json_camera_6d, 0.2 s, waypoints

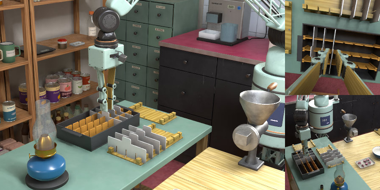R -143 37 1705, -2 94 35, -59 27 -76, 21. Camera 747, 3 -94 -35
{"arm": {"position": [-0.143, 0.037, 1.705], "rotation": [0.805, 0.223, -0.550, -0.593, 0.267, -0.760], "gripper": 0.021}}

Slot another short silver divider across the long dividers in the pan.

{"arm": {"position": [-0.077, 0.042, 1.649], "rotation": [0.808, 0.229, -0.544, -0.589, 0.271, -0.761], "gripper": 0.020}}
